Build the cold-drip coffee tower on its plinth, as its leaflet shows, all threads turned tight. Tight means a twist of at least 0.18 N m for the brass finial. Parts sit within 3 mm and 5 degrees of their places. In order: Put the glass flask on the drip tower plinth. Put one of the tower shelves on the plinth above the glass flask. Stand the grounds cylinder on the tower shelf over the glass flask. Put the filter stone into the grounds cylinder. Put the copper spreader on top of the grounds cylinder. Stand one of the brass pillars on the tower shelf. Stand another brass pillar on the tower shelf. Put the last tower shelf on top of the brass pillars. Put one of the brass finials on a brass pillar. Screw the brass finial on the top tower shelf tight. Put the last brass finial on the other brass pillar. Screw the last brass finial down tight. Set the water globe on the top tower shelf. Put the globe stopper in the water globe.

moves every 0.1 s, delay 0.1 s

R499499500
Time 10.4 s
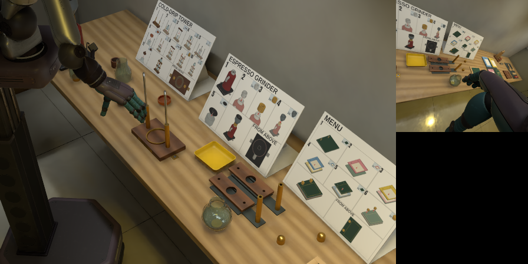C541 R444742548500600500600500495096t515488623i521606624m504606625r487607622l472604602e390620592

hold
Ri501500500r500489501l500498501
Ri502500500m501500500r500458494l502476507
Rm502500500r502436467l506446496
Rm502500500r503448447l507438468
Ri501500500r502475456l504461454
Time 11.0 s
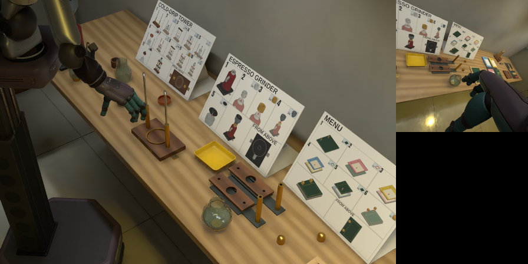C541 R444742548500600500600500495096t515488623i523605624m505606625r488564615l474579609e390620592

Rl502488462
hold
Rr500501495l501500494
R499502500l500500498
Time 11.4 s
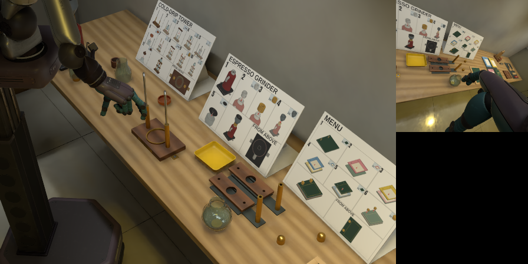C541 R444741548500600500600500495096t515488623i524605624m506606625r490539571l478539563e390620592

R499508500e500508500
R499517500e500517500
R499526500e501525499
R499532501e504529497
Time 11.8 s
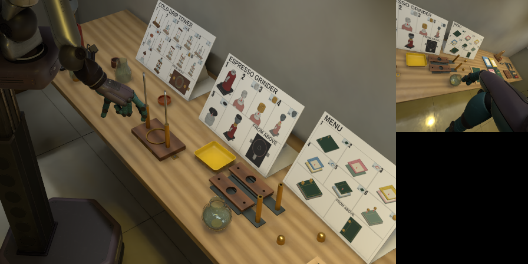C541 R444744548500600500600500495096t515488623i524605624m506606625r490540567l478539560e391622592

R499531501e503529497
R498530500e502528498
R499526500e499527500
R498526500e500527500
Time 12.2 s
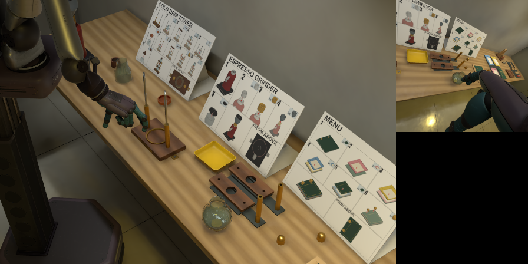C541 R444754548500600500600500495096t515488623i524605624m506606625r490540567l478539560e392631591

R499525500e499526501
R499525500e499526501
R499522500e497525503
R499515500e496520504
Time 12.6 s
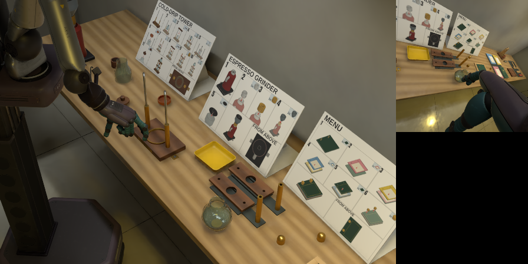C541 R444763548500600500600500495096t515488623i524605624m506606625r490540567l478539560e392640591

hold
hold
hold
hold
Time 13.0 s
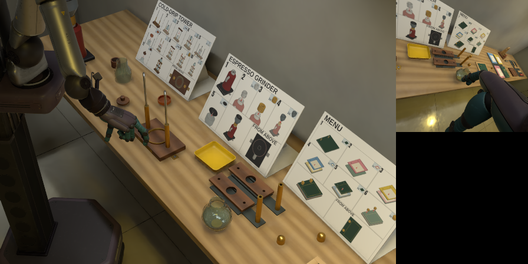C541 R444767548500600500600500495096t515488623i524605624m506606625r490540567l478539560e390645592

B500499503
B499495511
B498490524
B497484537
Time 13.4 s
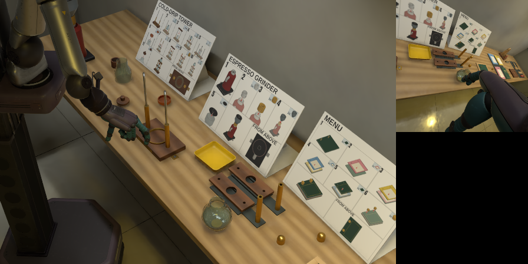C541 R445767549500600500600500497096t515488623i524605624m506606625r490540567l478539560e391645592

B496479548
B495475558
B495472567
B495469573
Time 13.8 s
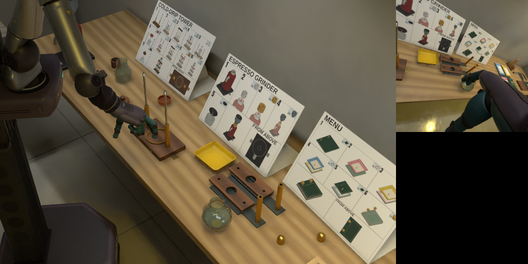C541 R451767555500600500599500512096t515488623i524605624m506606625r490540567l478539560e391645590

B495467577
B494466579
B494467579
B495468576
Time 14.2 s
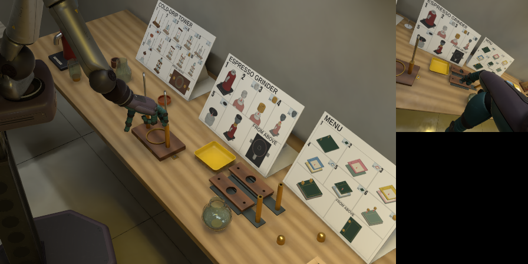C541 R458767567500600500594500534096t515488623i524605624m506606625r490540567l478539560e391645587

B496470571
B496472565
B495476556
B496481546
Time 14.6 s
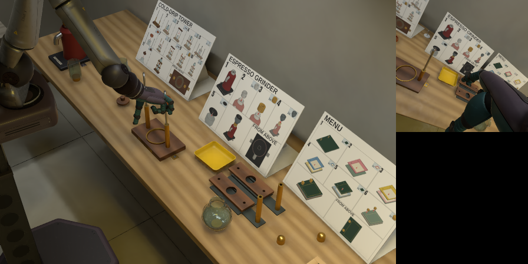C541 R462767577500600500586500550096t515488623i524605624m506606625r490540567l478539560e393645585

B497486534
B498491522
hold
hold
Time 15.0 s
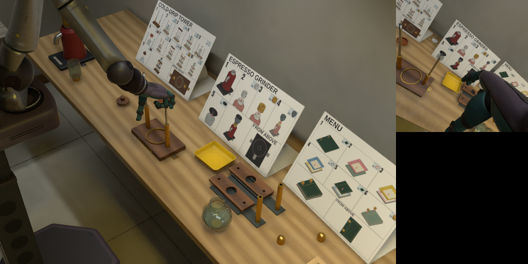C541 R463767583500600500580500559096t515488623i524605624m506606625r490540567l478539560e394645584

hold
R497488506t500511501i500492501m500489500 B500500501
R495478513500499500500
R490474528500497500500t500507501i500493501m500495500
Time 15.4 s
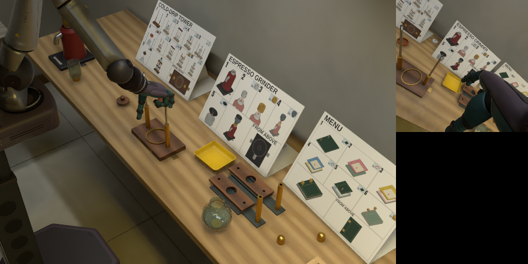C541 R463765585500600500580500560092t515493624i524601625m506601625r490540567l478539560e393645584

R485479542500495500500i500499500m501500500
R482489555500494500500t500506501i500496500m500497500r500500499l501500499
R481497562500494500500t500502500i500498500m500497500l501500500
R480505565500494500500t500508501i500497501m500497500l500500499
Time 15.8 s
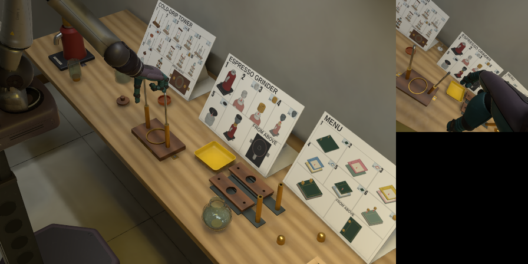C541 R459759596500600500577500563084t515498625i524596626m507597625r490540566l479539560e382642585

R479509565500494500500t500498500i500501500l500500501
R479512565500493500500
R479515565500493500500t500496499i500500499
R479516564501494500500
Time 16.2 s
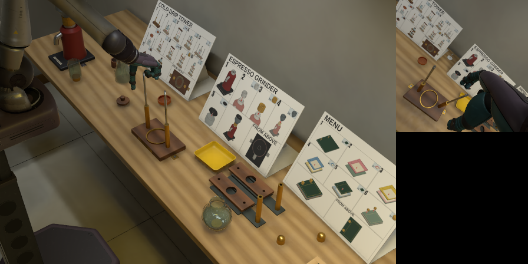C541 R451762620500600499572501569080t515500625i524595626m506595625r490540566l479539560e380641588

R479517564501494500500
R479517563501494500500
R479517563500493500500
R479517564500494500500
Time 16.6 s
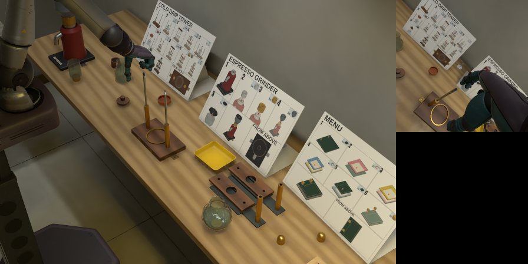C541 R445768639500600500568500574081t515499624i524594625m506595625r490540566l479539560e384643595

R479517564500494500500
R479517564501494500500
R480517563501493499500
R480517563501493499500
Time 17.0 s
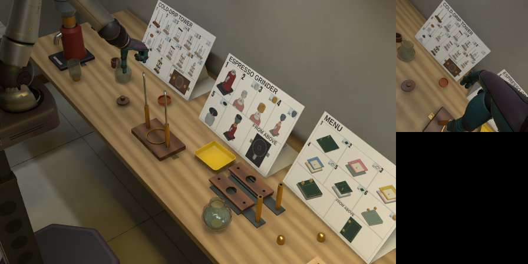C541 R437774664499600499561501579081t515499624i524594625m506595625r490540566l479539560e386648607

R480517563500494499500
R480517564500494500500
R480518563500494500500
R480518563501494500500
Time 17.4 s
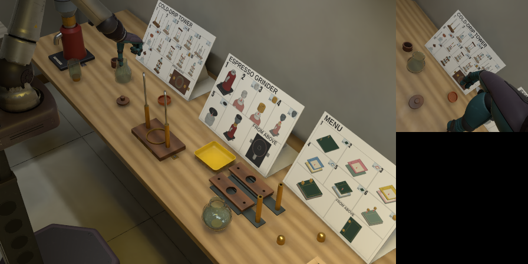C541 R430781685500600499555501583081t515499624i524594625m506595625r490540566l479539560e385655622

R480519563501494500500
R480520563501494500500
R480522562501493500500
R481524560501494500500
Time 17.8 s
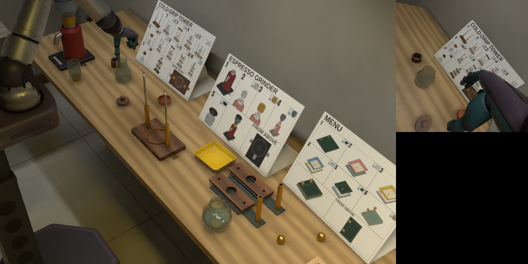C541 R423787706500600499549501587081t515499624i524594625m506595625r490540566l479539560e386664632

R481527559501494500500
R482531557501494500500e512546530
R483535553501495499500e512551529
R487539545501496499500e508552528
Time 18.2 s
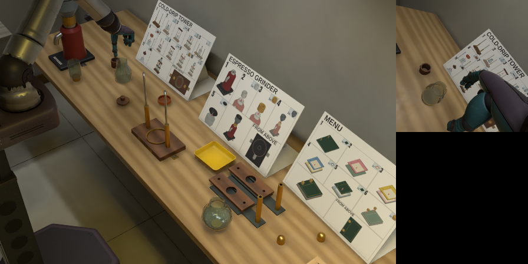C541 R416797726500600499543501590081t515499624i524594625m506595625r490540566l479539560e390677642

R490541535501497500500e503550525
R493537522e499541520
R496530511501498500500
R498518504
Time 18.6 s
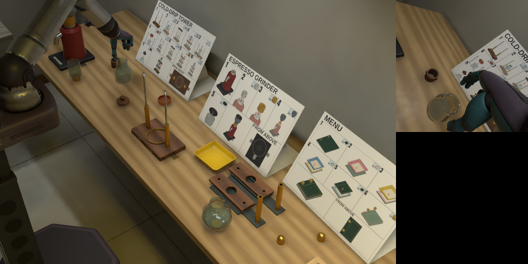C541 R413810738499600499540501592081t515499624i524594625m506595625r490540566l479539560e393693651

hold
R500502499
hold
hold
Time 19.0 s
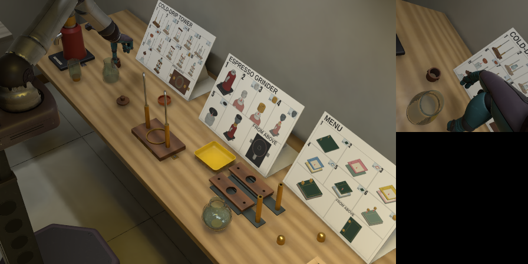C541 R412814739500600500539500592081t515499624i524594625m506595625r490540566l479539560e392697653

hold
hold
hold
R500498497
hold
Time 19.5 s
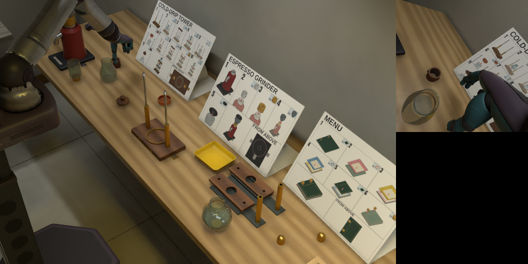C541 R412814739500600500539500592081t515499624i524594625m506595625r490540566l479539560e392697653

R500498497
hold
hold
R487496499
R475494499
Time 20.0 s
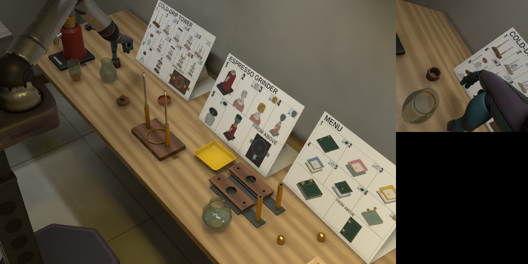C541 R412814738500600500539500592081t515499624i524594625m506595625r490540566l479539560e391697653

R462492499
R459493499
R465499499
R475503499
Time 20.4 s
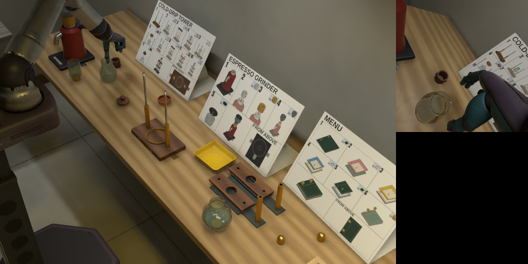C541 R403812738500600500539500592081t515499624i524594625m506595625r490540566l479539560e381693655

R486504499
hold
R498500498
hold
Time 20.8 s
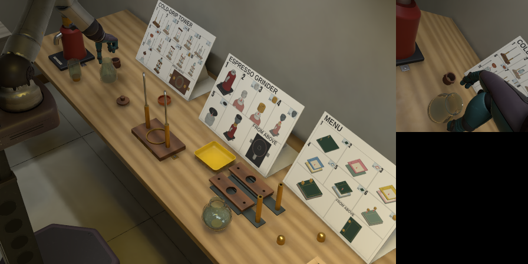C541 R396813738500600500539500592081t515499624i524594625m506595625r490540566l479539560e373693657

hold
hold
R499508499t500505500i500494500m500495500
R499517498
R499522498t500505500i500494500m500495500
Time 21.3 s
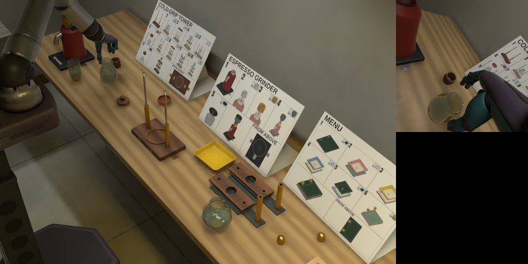C541 R396814738500600500539500592076t515501624i523591625m506592625r490540566l479539560e373694657

R500520498t500505500i500494500m500495500
R500512499t500505500i500494500m500495500
Rt500505500i500494500m500495500
Rt500505500i500495500m500495500
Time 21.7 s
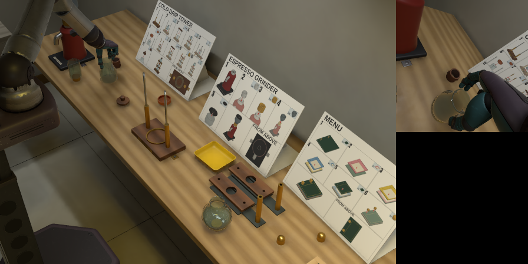C541 R396821738500600500539500592063t515507624i523584625m506586625r490540566l479539560e370699659

Rt500505500i500495500m500495500
Rt500505500i500495500m500495500
Rt500504500i500495500m500495500
Rt500504500i500495500m500495500
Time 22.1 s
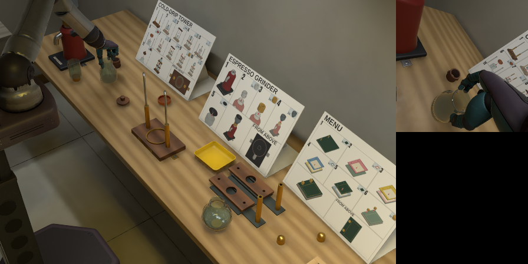C541 R396821738500600500539500592053t515512624i523579625m506581625r490540566l479539560e370700659

Rt500504500i500496500m500495500
Rt500499500i500501500m500495500
Rt500499500m500498500
Rt500508500i500496500m500497499l500500499
Rt501517498i499491499m500493498r500500497l500500497
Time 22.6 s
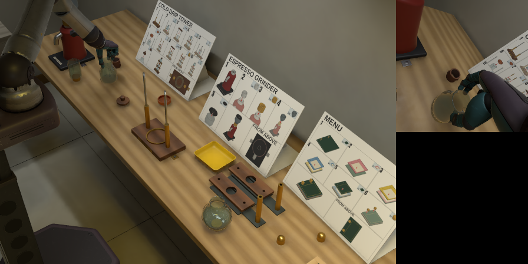C541 R396821738500600500539500592048t515513624i524577625m506575626r490540566l479539560e370700659

Rt501523496i499488498m500490497l501500497
Rm500489497r500500497
Rt501523496i499488498m500487497r500500497l501501497
hold
R500493498r500500497
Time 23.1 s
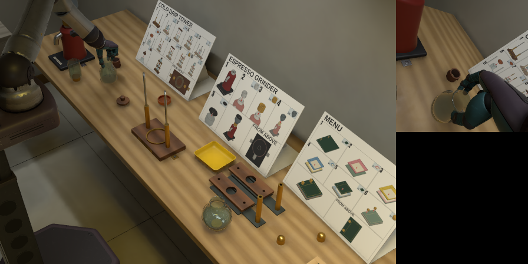C541 R396821738500600500539500592043t515516624i524575625m506575625r490540563l479539557e370700659

R500483498t502523495m499488496r500501497l500500498
R502468496500501500500
R504453494r500501497l500500498
R511443487500502500500
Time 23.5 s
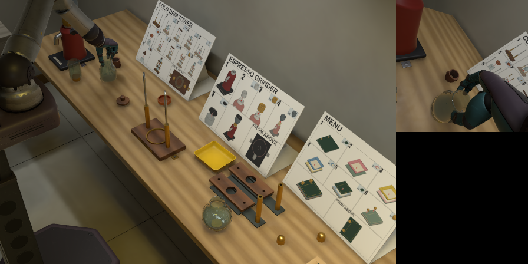C541 R396817738500600500539500592043t515516625i524574625m506574625r490541559l479540554e371696658

R519441478500504500500m500489497r500501498l500501498
R529447467500505500500
R536457458500507500500
R542468452500508500500t501523495r499501499l500501499
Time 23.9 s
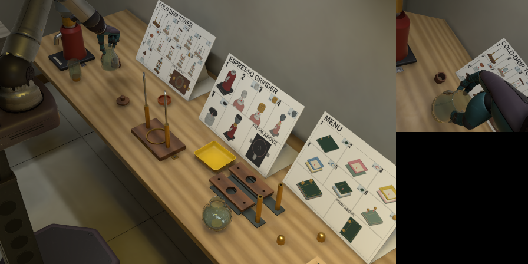C541 R400801734500600500542500591043t516516625i524574625m506574625r490542557l478541552e376680649

R545478449500508500500
R547487447500508500500
R549494445500509500500
R549499445500509500500
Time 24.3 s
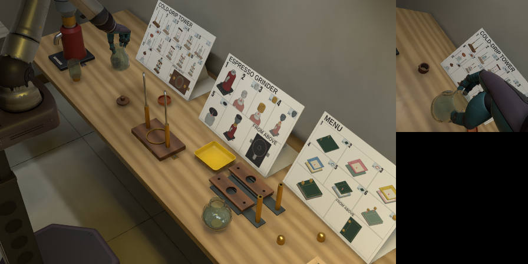C541 R417790717500600500550499586043t516516624i524574625m506574626r489543556l478542551e380670641

R548502445500509500500e513495491
R549504445499509500500e515498492
R548505445499509500500e517500493
R548506445499509500500e521502492
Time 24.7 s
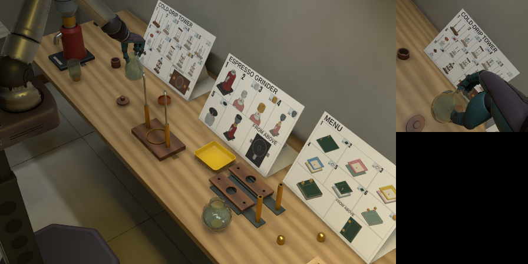C541 R431791701500600500558499581043t516516624i524574625m506574626r489543556l478542551e384667637

R548506445500509500500e524503490
R548507444500509500500
R547507443500509500500
R545507442500509500500
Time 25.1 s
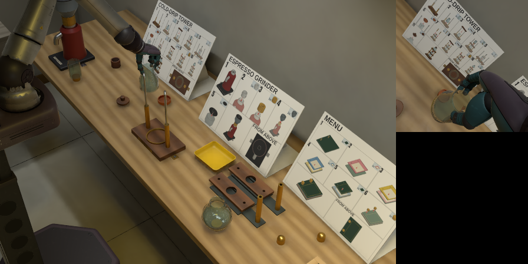C541 R450793682500600500567500574043t516516624i524574625m506574626r489543556l478542551e392668634

R543507441500509500500
R539507439500509500500e525507487
R535507437500509500500
R522507438500508500500
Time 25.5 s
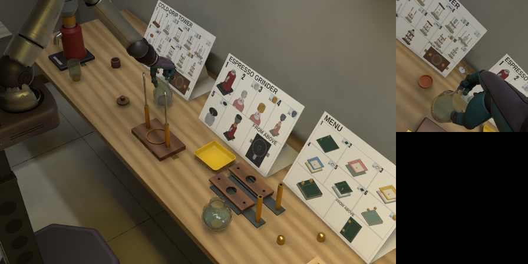C541 R465796663500600500574500567043t516516624i524574625m506574626r489543556l478542551e401670629

R506507442500506499500
R487509451500504500500
R473511460
R468515469500501500500
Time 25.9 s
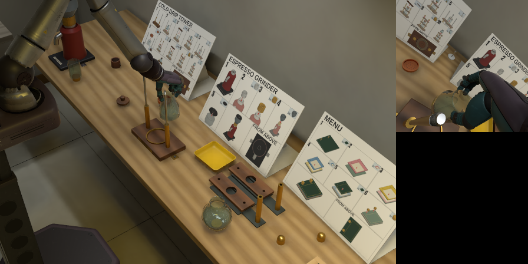C541 R470799644500600500579500561043t516516624i524574625m506574626r489543556l478542551e405671627

R471521475
R479525483e502523521
R487527489
R493521494t500523495r500501500
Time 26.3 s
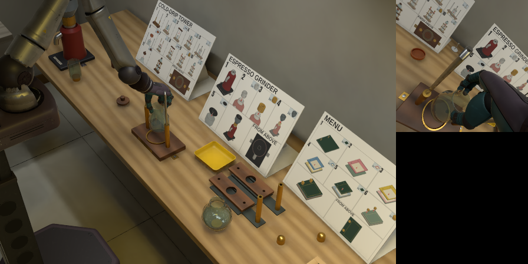C541 R460805635500600500580500560043t516516624i524574625m506574626r489543556l478542551e404675632

hold
hold
R499500499
hold
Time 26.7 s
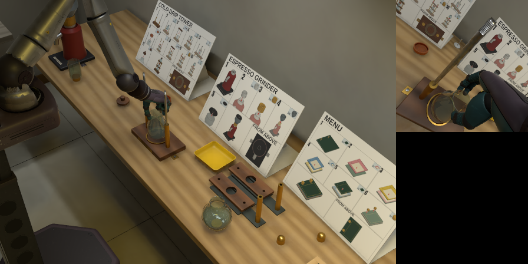C541 R459811633500600500580500560043t515516624i524574625m506574626r490543556l478542551e406681636

hold
hold
hold
R500500499
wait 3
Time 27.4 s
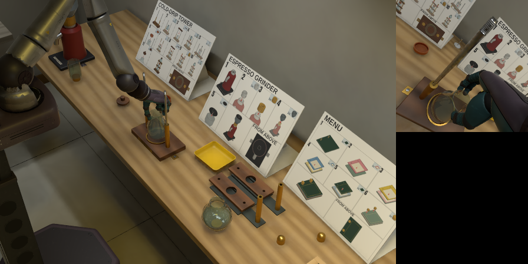C541 R459811633500600500580500560043t515516624i524574625m506574626r490543556l478542551e406681636

R499503500
R499508499500500499500
R499512500
R499512499
R500508499
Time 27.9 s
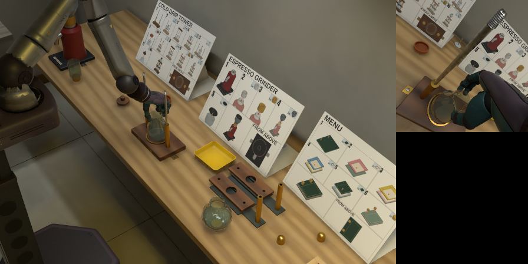C541 R459813633501600500580500560043t515516624i524574625m506574626r490543556l478542551e406684637

hold
hold
hold
Rt501512499i499494499m500494499
